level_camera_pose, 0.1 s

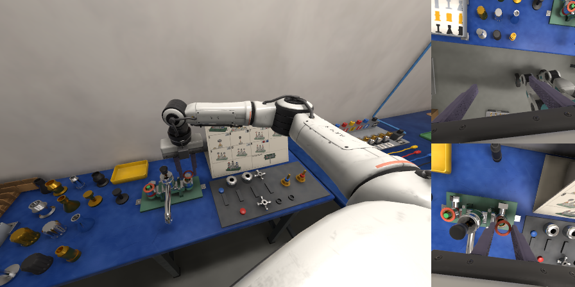R -108 448 355, 0 100 0, 96 0 27, 40. L -436 261 -48, 0 100 0, 87 0 50, 128. Base. Head -30 40. Camera 572, 0 64 77, 100 0 0
R473612339500600500596500527040 L391565238500600500587500550128 B500500500 E500500

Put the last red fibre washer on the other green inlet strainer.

R471615339500600500596500527037 E501500
